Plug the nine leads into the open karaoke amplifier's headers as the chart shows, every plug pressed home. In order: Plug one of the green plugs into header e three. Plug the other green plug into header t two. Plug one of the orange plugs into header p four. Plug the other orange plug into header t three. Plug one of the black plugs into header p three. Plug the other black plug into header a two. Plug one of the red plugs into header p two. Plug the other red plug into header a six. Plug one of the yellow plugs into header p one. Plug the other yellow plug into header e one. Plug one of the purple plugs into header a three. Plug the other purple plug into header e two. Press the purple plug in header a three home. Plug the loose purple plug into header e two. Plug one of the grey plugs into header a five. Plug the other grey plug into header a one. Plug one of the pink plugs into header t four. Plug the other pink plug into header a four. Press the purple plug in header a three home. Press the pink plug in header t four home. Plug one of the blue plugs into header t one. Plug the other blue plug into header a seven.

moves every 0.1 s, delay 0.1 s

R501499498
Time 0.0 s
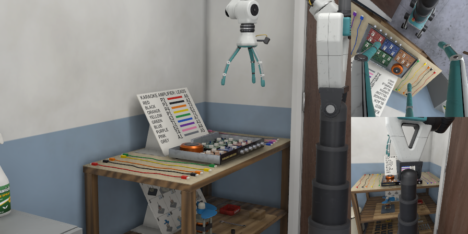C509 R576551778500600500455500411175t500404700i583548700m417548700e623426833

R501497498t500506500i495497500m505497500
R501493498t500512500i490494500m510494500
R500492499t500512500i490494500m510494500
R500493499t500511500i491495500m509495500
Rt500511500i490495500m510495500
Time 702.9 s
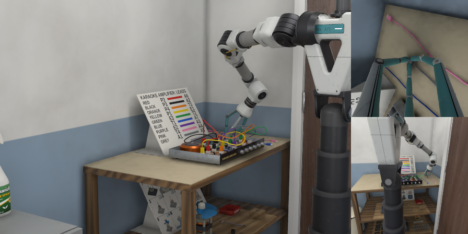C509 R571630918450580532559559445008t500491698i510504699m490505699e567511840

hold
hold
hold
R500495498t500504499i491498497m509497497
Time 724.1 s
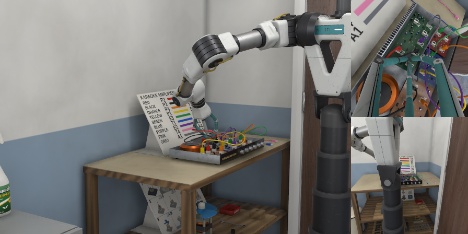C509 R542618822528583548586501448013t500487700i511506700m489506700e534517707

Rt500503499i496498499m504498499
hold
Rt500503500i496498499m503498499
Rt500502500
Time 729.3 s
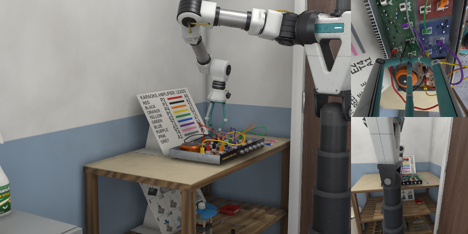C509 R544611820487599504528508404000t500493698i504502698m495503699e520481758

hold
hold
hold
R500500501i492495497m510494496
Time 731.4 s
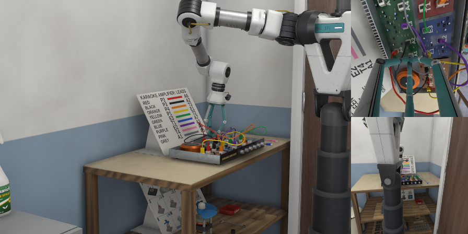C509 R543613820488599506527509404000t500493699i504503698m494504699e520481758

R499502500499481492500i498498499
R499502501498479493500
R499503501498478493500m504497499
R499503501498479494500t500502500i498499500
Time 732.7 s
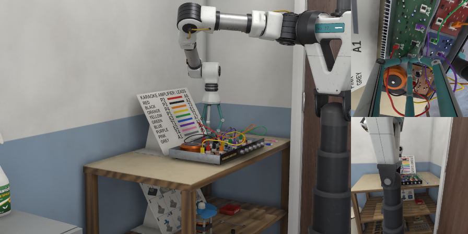C509 R543614820500600501566501425001t500493699i504503698m494505699e519487753

hold
R502503500i499498500
R502504500
hold
R502505501500501500500t500501500
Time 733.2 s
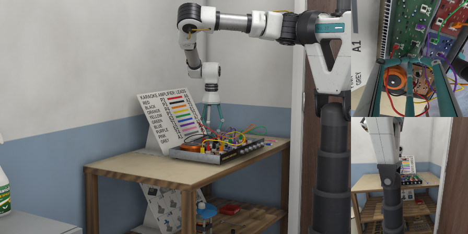C509 R543614820500600501567501426001t500493698i504504698m494505699e519487753

R502505501500503500500
R502505501500507500500
R501504500500512500500i499499500
R501503499500517500500
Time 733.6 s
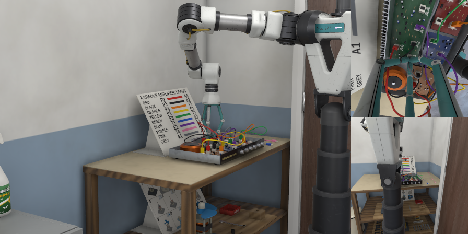C509 R543615821500600501564501423001t500493698i504503698m494505699e519487754

R501503499499520500500
R501503499499521500500
R501503499499521500500
R501502499500519500500m503497499
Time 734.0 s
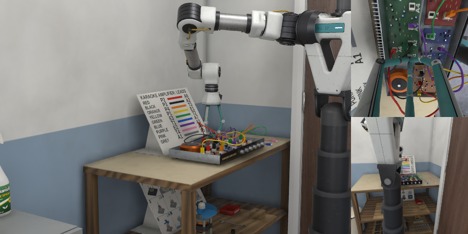C509 R543615821500600500546500411002t500492699i505503698m494505699e519487754

R501502499500513500500
hold
R501502499500503501500
hold
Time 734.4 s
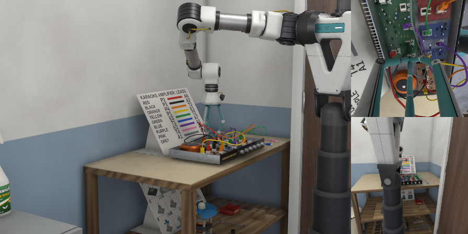C509 R543615821500600501533500406002t500492699i505503699m494506700e519487754

hold
hold
R500502498t500502500i497499499m504496498
R500502497t500503500i497498499
Rm504495498
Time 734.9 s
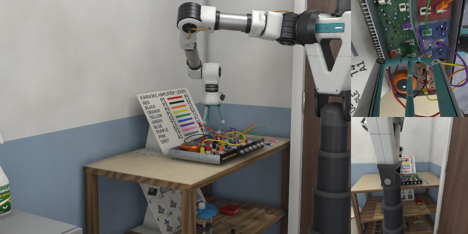C509 R543615821500600501532501405002t500493699i505503698m494506699e519486754

R499502496t500503499
Ri496498499m504495498
R500502497
R501503498
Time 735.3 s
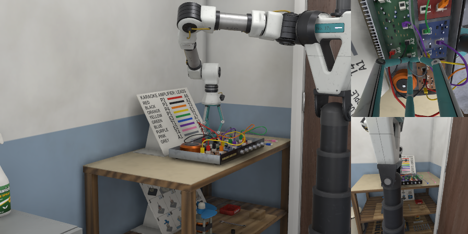C509 R543615820500600501532501405001t500493698i505503698m494506699e519486753

hold
R501504499
R501505500
hold
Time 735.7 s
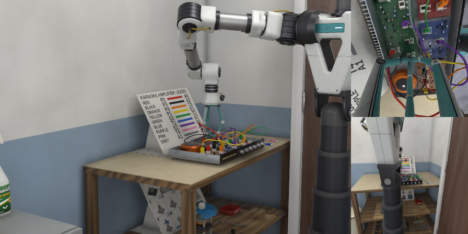C509 R543615820500600501532501405001t500493698i505503698m494505699e519486753

hold
hold
hold
hold
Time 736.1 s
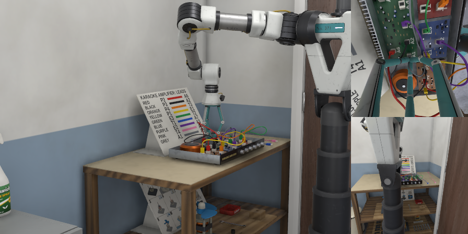C509 R543616820500600501532501405000t500493698i505503698m495506699e519487754

Rt500503500i496497499m505494498
hold
R501504500t500504499
R501505500
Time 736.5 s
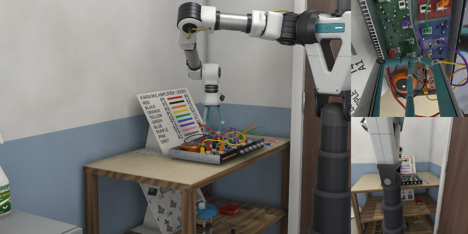C509 R543616820500600501532501405000t500493698i505503698m496505699e519487754

hold
R501506500
R501505500
R502505500
hold
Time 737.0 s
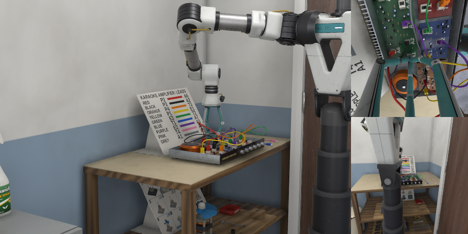C509 R543617820500600501532501405000t500493698i505503698m496505699e519487754

hold
R501505500
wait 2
R501504500
R501501500
R501499500
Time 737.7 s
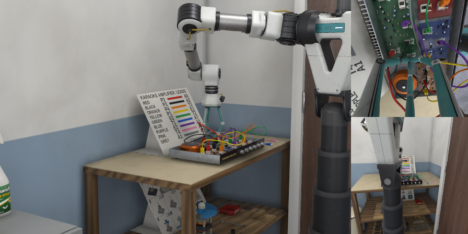C509 R543617820500600501532501405000t500493698i505503698m496505699e519487754

R502498500t500502500i498499500m501496499
Rt500497501i503502501m496499500
Rt500494501i506504501m493501500
Ri507504501m493501501
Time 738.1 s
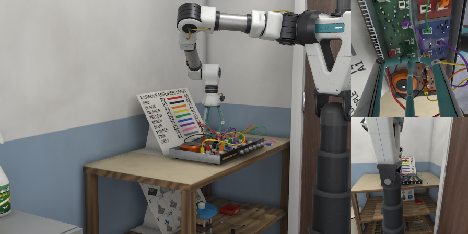C509 R543616820500600501532501405004t500491699i506504699m494505699e519487754

Rm495502501
Rt500498500i503501500m497502500
R501498499t500496500i504502500m496502500
R501497499t500497500i502501500m498501500
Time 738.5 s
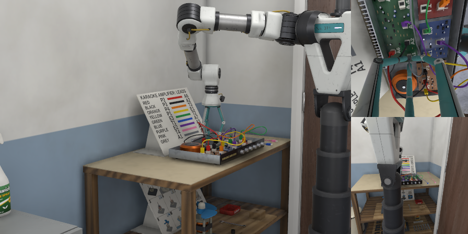C509 R543616820500600501532501405016t500486699i512507699m487507699e519487754

R501495499t500496500i504502500m496502500
R502494500i502501500m498501500
R502492500t500497500i503502500m497502500
R502491500t500498500
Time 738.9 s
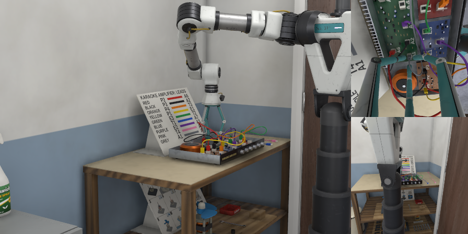C509 R543615820500600501532501405025t500481699i516509699m484509700e519486753

hold
hold
hold
hold
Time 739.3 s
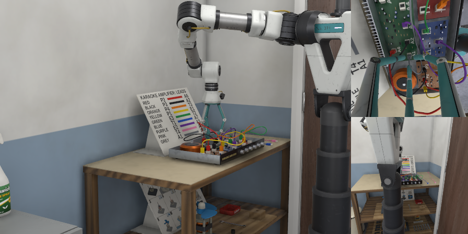C509 R543614820500600501532501405028t500480699i518510700m482510700e519485753

hold
R498497499t500499500i501500500m499500500
R495494499
R493487499
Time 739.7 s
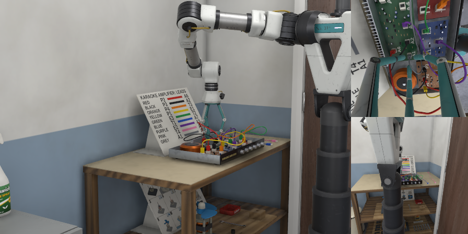C509 R542613820500600501532501405029t500479699i518510700m482510700e519485753

R495480499t500501500i499500500m501500500
R498470500
R502462501t500502500i498499500m502499500
R503459501500499500500t500504499i495497498m506497498
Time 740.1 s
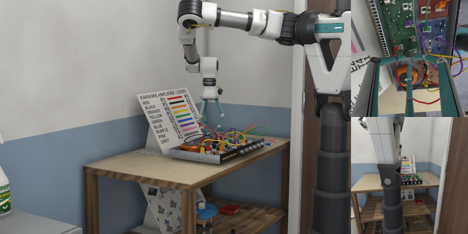C509 R541607820500600501532501405028t500480699i518510700m482510700e520482750

R505460503500497500500t500501500i499499500m501499500e505480495
R512461510499490500500e503481504
R521461520499480499500i502501501m498501501e503481519
R531464530499470499500
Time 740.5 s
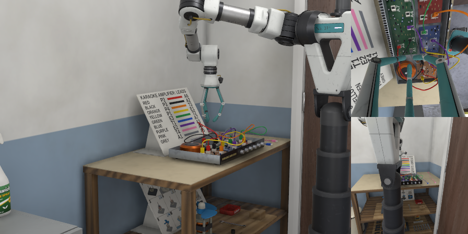C509 R542594821500600501538501407024t500482699i516509699m484509699e522475747

R537468537500463499500
R542475541500459500500
R544481541500457500500
R545487541499455500500
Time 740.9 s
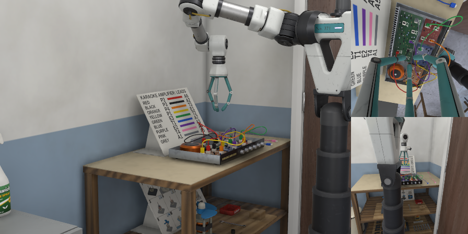C509 R554584833500600500571500430025t500481699i516509699m484509699e523470758

R545491541499455499500e507499558
R545494540499455499500
R546496539499455499500
R546498538499454500500
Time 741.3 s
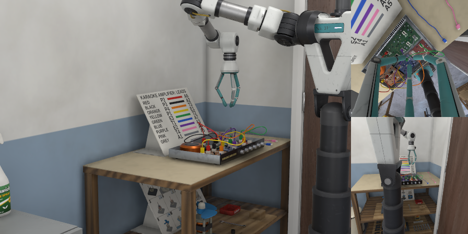C509 R568581846501600499596499473025t500481699i516509699m484509699e525468776

R545500537499454500500
R544502536499454500500
R544504535499454500500
R542505533498454500500
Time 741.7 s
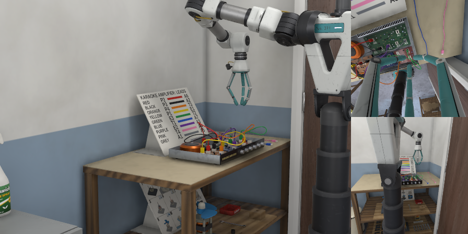C509 R582582858502600498597499524025t500481699i516509699m484509699e530471793

R541507532498453500500
R540508531498453500500
R539509529498453500500
R537511527498454500500
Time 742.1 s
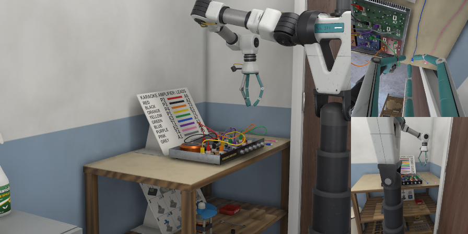C509 R595584869503600497572500569025t500481699i516509699m484509699e536476808

R535512525497454500500
R533514523497454500500
R531515521497453501500
R529517519497453501500
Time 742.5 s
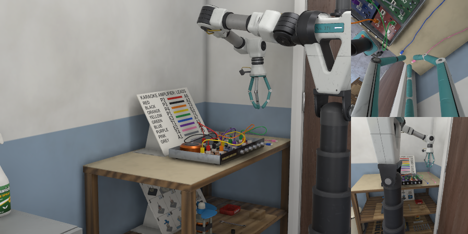C509 R607589877505600495529503596025t500481699i516509699m484509699e543484820

R527518516497453501500
R524520514497453501500
R521521511497453502500
R520524508496454502500
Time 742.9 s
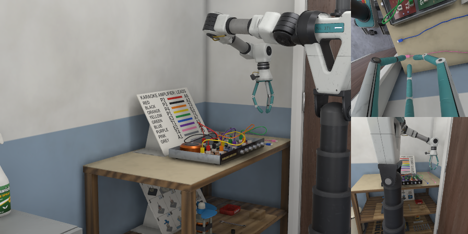C509 R615595882506600494476507597025t500481699i516509699m484509699e549491827

R520528504496455502500
R521537496497462501500
R522545489498471501500
R517548486499483500500
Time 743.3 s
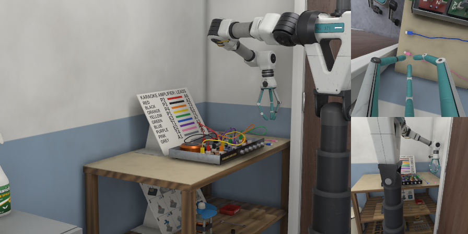C509 R622605884507599493434510575025t500481699i516509699m484509699e555497832

R511546489
R504538493500497500500
R502528496
R501516498
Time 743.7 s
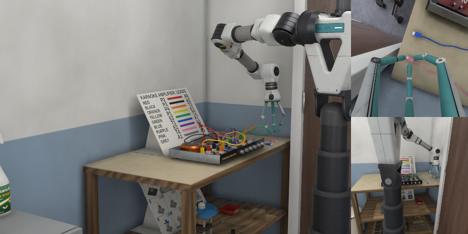C509 R626620881508599493427511567025t500481699i516509699m484509699e560503836

R500507498
hold
hold
hold
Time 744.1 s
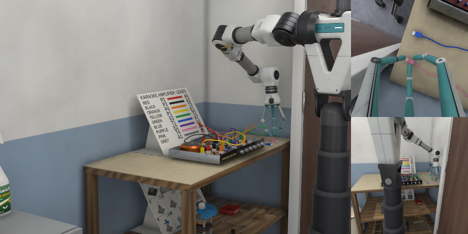C509 R626623880508599493426511567025t500481699i516509699m484509699e561505836

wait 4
R499498498
R499498497
hold
hold
hold
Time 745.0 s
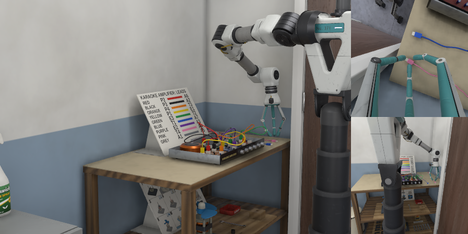C509 R625623880508599493427511567025t500481699i516509699m484509699e560504836

R500503503500500499500m501500500
R499507507499500498500t500501500i499500500
R499511511499501497500
R499513511498501497500
R499513507
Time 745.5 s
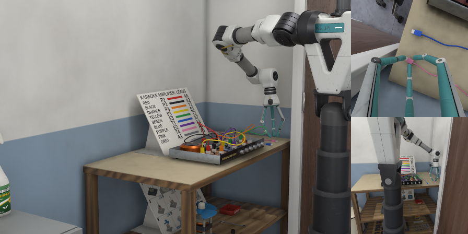C509 R625625882510599492427512567023t500482699i516509699m485509699e562506837

R499512503
R500510500
R500507499
R500504499
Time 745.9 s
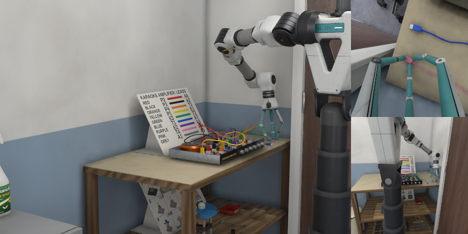C509 R625630884511599490428515567023t500482699i515509699m485509699e564508838

hold
hold
hold
hold
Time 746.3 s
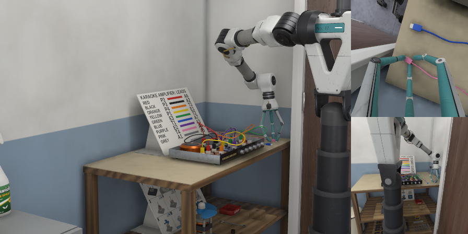C509 R625631884511599490428515567024t500481700i515509699m485509699e564509838

Rt500501500i496497500m504497500
hold
Rm504497500
Rt500504499i498499499m503498499
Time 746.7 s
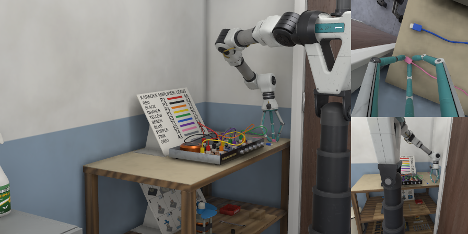C509 R625631884511599491428515567021t500480700i513507699m486508700e564509838

R500500498t500506498i497498498m505498498
hold
hold
hold
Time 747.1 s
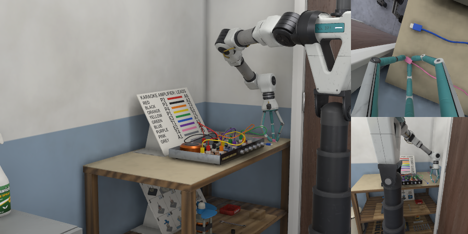C509 R625631884511599491428515567019t500481699i512506698m487507699e564509838

R499497499t500508498i493497498m509495497
R499493499t500510497i491495497m511493496
R499489499
R500486498t500507498i490495496
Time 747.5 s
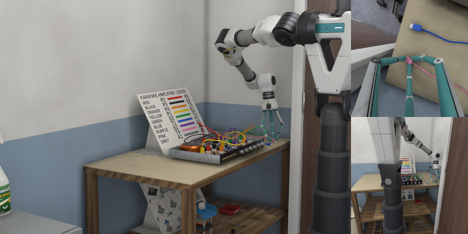C509 R625630884511599491428515567013t500486697i511504698m488506699e564509838

R500485498m511496496
R501484498t500500501i491499497m509498496
R501488498t500498501i493500498m508500497
hold
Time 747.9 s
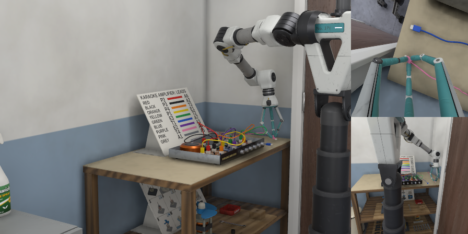C509 R625626884511599491428514567011t500489697i511503698m489504698e562507837

Rt500499500m508500498
Ri493500498
Rm507499498
hold
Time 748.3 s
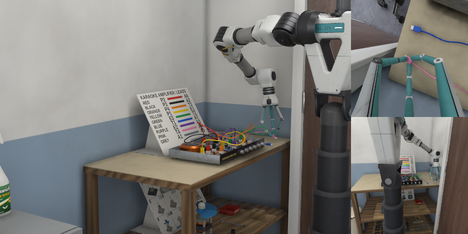C509 R625625884511599491428515567012t500488697i511504698m489505699e562506837

hold
R500492496
R500483492500501500500
R501476479501505499500i492500498
R503477462501509499500
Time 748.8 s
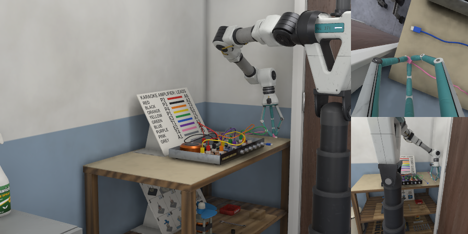C509 R625623884511599491428514567012t500488697i511504698m489505699e561505837

R508480446502514498500
R513484435502517498500m508499498
R518485431502522498500
R522485432502527498500
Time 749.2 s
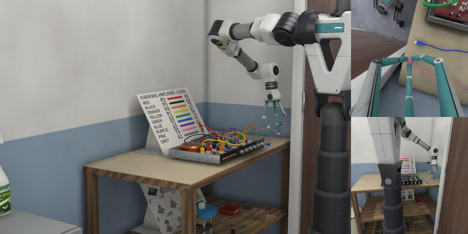C509 R627617870511599491437514576012t500488697i511505698m488506699e555498833

R522485439503532497500
R520486449504535497500
R513487463504537497500
R505488478504538498500
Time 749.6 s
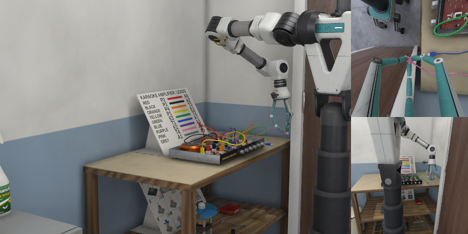C509 R633612850512599492466512593012t500488697i511505698m488506699e553495830

R497488492504539499500
R491488502505539499500
R486488510505539500500
R482488515505539500500
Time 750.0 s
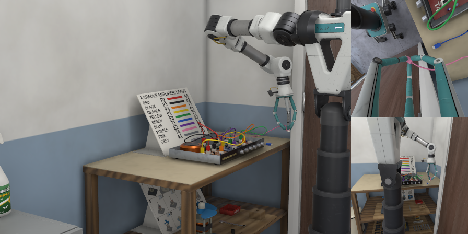C509 R633609845510599492508507599013t500488697i511505698m488506699e551493829

R480488519505539501500i492500498
R478488521505539502500e495487494
R475488522505539503500e495488494
R473490522505539504500t500501500i491499497m510498497
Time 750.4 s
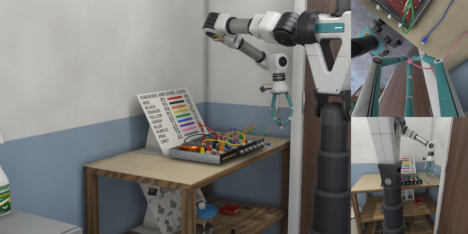C509 R627605851506600494550502587013t500488697i511505698m488506699e549490827

R471491522506539505500t500502499i490498496m511497496
R468492521506539507500t500503499i489497496m512496496
R466493520506538508500
R463494520505538510500t500500501i490499497m510497496
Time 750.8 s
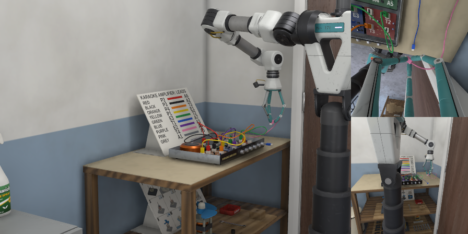C509 R617603859500600499582501557011t500489697i511505698m489506699e547487825

R460496519505537513500t500498501i492500498m508499497
R458497518504537515500m509499497
R456498516504536516500
R454499515503535517500m508499498
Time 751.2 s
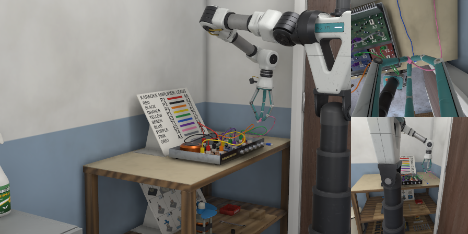C509 R604601866488599507598510519012t500488698i511505698m489506699e546484823

R451501512502534519500
R447503509501533521500
R443506503501530522500
R440508496501527522500
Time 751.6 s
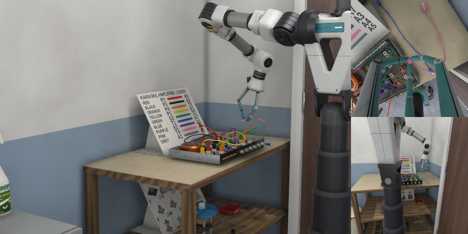C509 R587602872473595517594530481013t500488698i511505698m488506699e545480821

R437512488501522521500
R435515483502518519500
R441520481501512514500
R451524482501507509500
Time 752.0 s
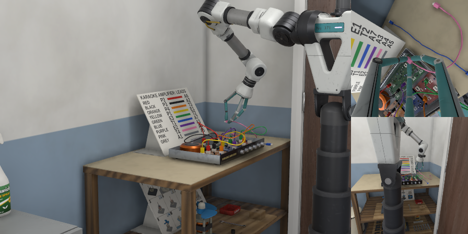C509 R566605871458587528576550458013t500488698i511505698m488506699e544476819

R467526487
R483525492
R493518496i494498498m507496497
R499510498
